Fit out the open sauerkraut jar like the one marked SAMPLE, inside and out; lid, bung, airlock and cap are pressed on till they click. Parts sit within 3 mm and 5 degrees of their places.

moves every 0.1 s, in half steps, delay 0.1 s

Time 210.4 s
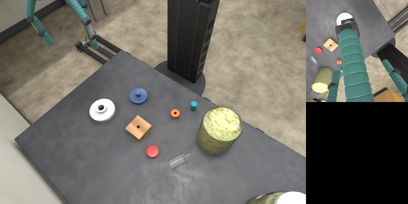C559 R445587355500600500423500563128e469488403

hold
R500506500
R500520500e500518500
R500536500e500536500
R500546500e500544500
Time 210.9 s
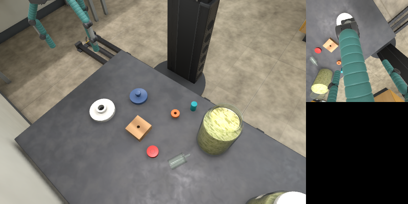C559 R445591355501600500423500564128e469489402

R500548498e498544498
R500544500e500542498
R500534500e502540502
R500520500e503530505
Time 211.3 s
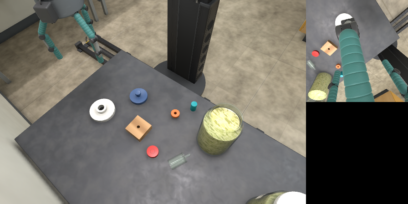C559 R445601355501600500423500563128e469499402

hold
hold
R500500500
hold
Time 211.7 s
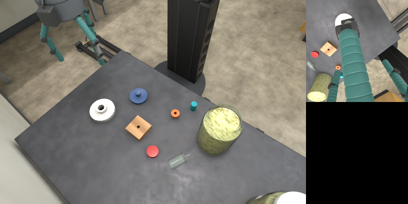C559 R445602355500600500423500563128e469503403

hold
R502520500500500500460
R504542501500500500460
R514568501500500500460
R528584502500500500460
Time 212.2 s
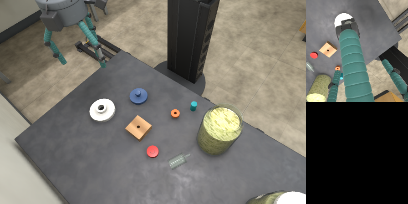C559 R446608355501600500423500564121e469505400

R554580505500500500460
R574570509498500502460
R586558509498500502460
R588554510500500500460
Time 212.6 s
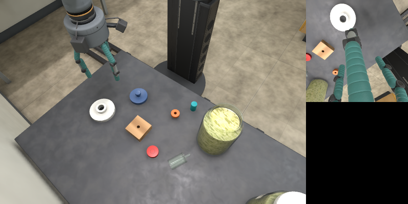C559 R456624356500600500423500564091e472507395

R580564510500500500463
R566576507
R542578504
R522574502
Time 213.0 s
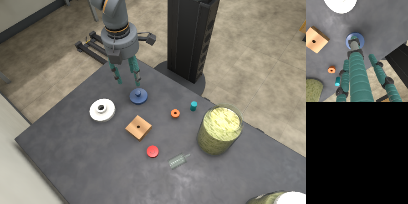C559 R474638359499600500423499564055e480512386

R508558502
R502538500
R500518500
hold
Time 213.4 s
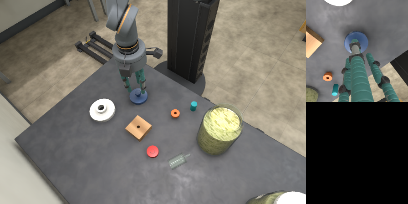C559 R477651359500600501423499564045e480521378

hold
R498512502498500500500
R496526501
R496536501
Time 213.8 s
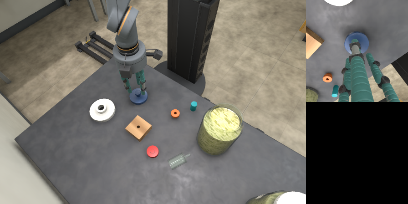C559 R476654359500600500423500564045e479524376

R498538500
R500532500
R500526500
R500514500
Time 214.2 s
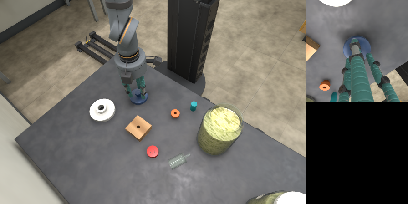C559 R476661359500600500423500564045e479529374

hold
hold
R500500500500500498465
hold
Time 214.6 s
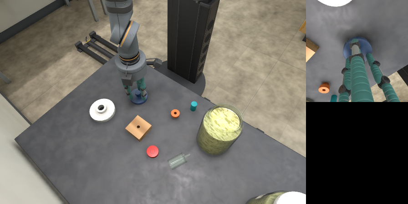C559 R476663359500600500423500564045e478531373

hold
hold
hold
hold
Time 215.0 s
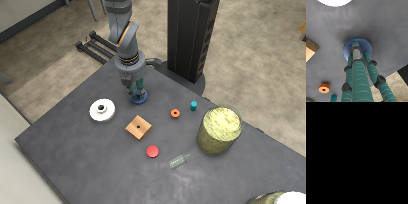C559 R476663359501600500423501564025e478531373

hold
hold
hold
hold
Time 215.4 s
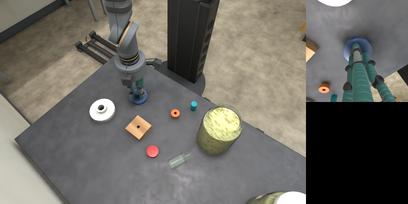C559 R476663359501600500423501564022e478531373

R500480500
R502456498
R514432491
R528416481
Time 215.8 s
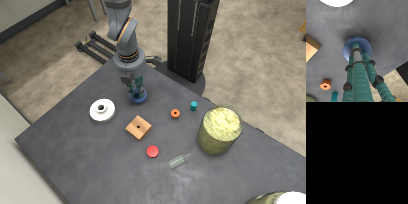C559 R476658359501600500423501564023e478527375

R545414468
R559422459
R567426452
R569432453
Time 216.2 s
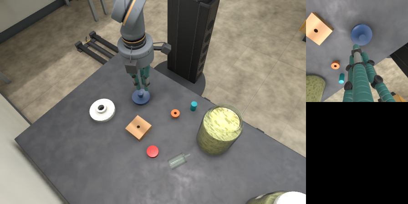C559 R487638351501600499423501564011e491512382

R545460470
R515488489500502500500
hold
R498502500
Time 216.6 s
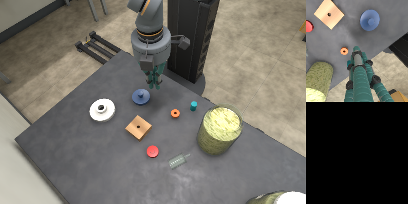C559 R495631346500600499423500564010e495509382

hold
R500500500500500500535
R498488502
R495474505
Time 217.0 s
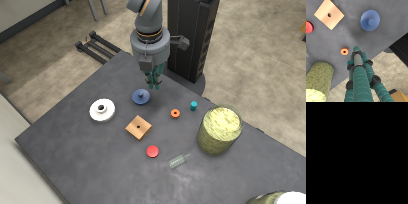C559 R494631346500600499424501565013e495509383

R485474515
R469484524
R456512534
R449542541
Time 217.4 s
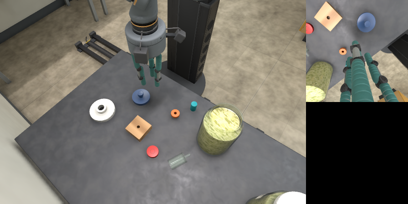C559 R491626349500600499424501565041e493506387

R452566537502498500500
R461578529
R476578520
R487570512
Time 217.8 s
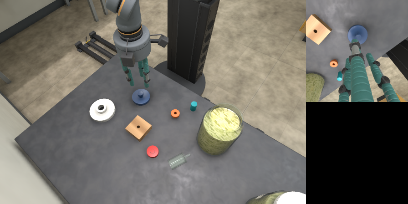C559 R480641357501600500423500564045e483515381

R495554505
R498536502
R500518500
R500506500
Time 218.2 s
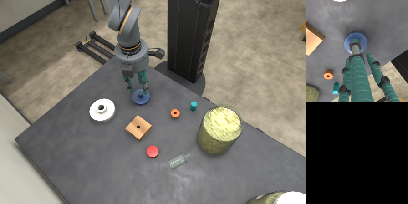C559 R479652358500600500423500564045e482521377

hold
hold
R500512498
R498526498
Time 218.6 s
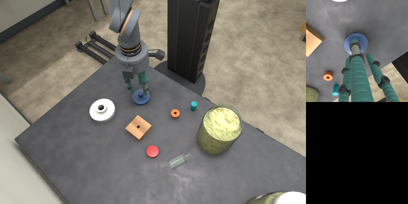C559 R479653358500600500423500564045e481522377

R498534500
R500536500
R500532500
R500524500
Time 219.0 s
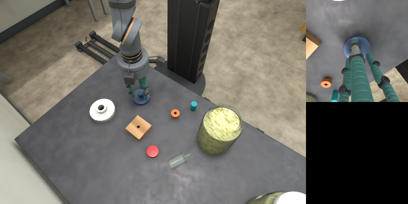C559 R478660358500600500423500564045e481528373

R500514500
R500504500
hold
R500500500500500502465
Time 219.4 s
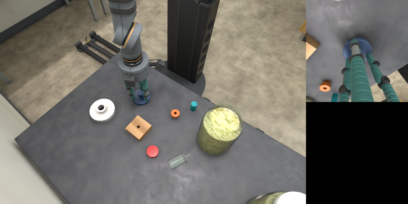C559 R478663358500600500423500564045e480531372

R500500500
R502500500500500500500
hold
hold
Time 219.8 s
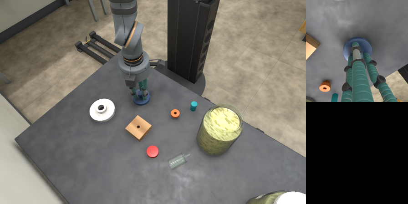C559 R479663358500600500423500564024e481531371

hold
hold
hold
hold
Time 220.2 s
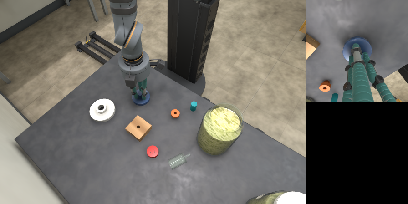C559 R479663358500600500423500564022e481531371

hold
R498480500
R500458498
R512434490
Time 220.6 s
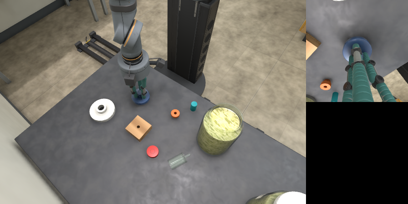C559 R478658358500600500423500564022e481527373

R528416481
R545412470
R555418460
R562424453
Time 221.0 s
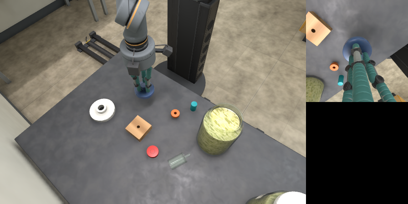C559 R486642353500600500423500564022e487516379

R567430450
R570434449
R570438447
R572440445
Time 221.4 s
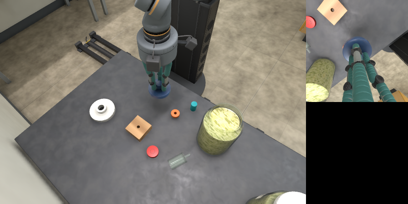C559 R500627342500600500423500564022e499509382

R574442446
R575446444
R577450442
R577454442
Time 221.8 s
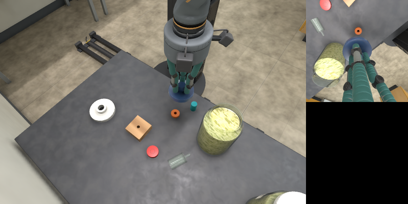C559 R517615330500600500423500564022e510508380

R579458441
R582466439
R581478441
R567500450
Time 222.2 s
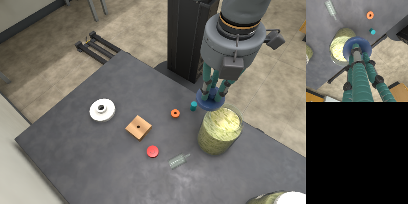C559 R535606317500600501423499564022e522514373

R549520461
R525530477
R508530491
R500518500
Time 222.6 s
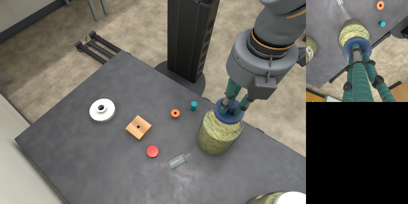C559 R544611310499600501423499564022e530524366

hold
R500498500
hold
R500500500
R502506500
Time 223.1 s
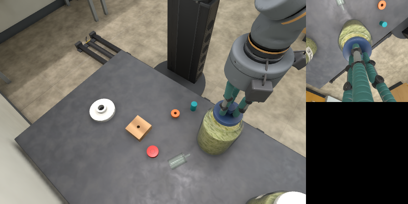C559 R544613310500600500423500564022e530525366

R502514498
R502522498
R502528498
R500530500
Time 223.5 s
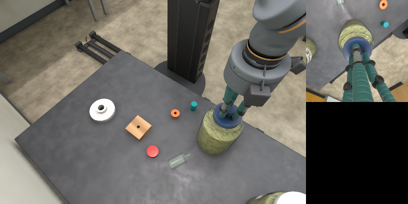C559 R544617310500600500423500564022e530526366

R500532500
R500530500
R500524500
R498518500
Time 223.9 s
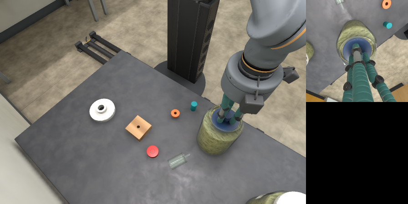C559 R545624310500600500423500564022e531529364

R498514500
R500508502
R500504500500500500514
R500500500
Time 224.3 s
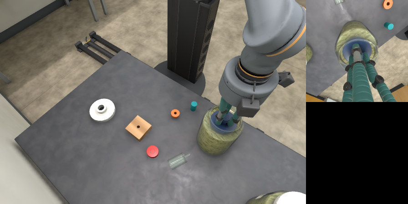C559 R544627310500600500423500564023e531530363

hold
hold
hold
hold
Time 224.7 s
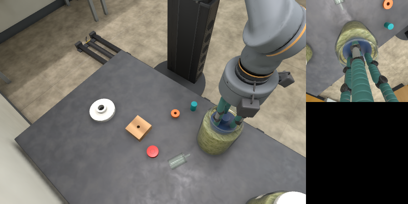C559 R544627310500600500423500564036e531530363

R500480500
R500456500500500500527
R495440503
R482438509
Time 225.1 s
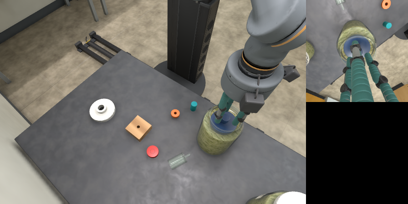C559 R544620310500600500423500564040e530528365

R452452517
R419472526
R400492533
R397506534
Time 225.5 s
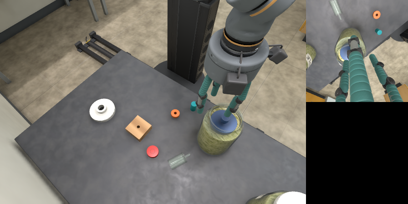C559 R531611314500600499423500564063e523519369

R399514535
R399520535
R397524534
R399528535
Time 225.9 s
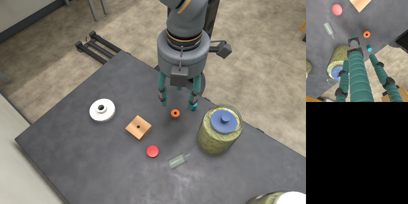C559 R509615322500600500423500564063e508514374

R399530535
R400532533
R400534533500502500500
R401536533
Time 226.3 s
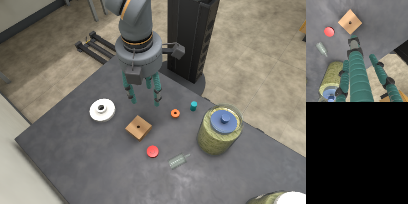C559 R483623330500600500423500564063e491514378

R404540532
R404544532
R406546532
R406548530
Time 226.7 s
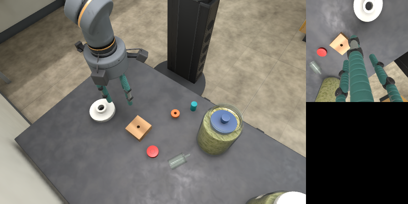C559 R465631336500600500423500564063e480517379

R409554528
R415560528
R428566524
R447566518
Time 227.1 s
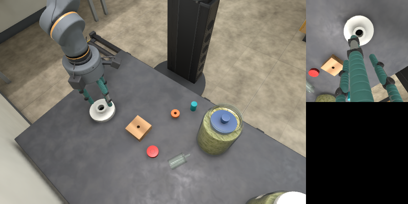C559 R445644343501600500424501564063e465526380

R472554509
R492538500
R500518498
R500504498
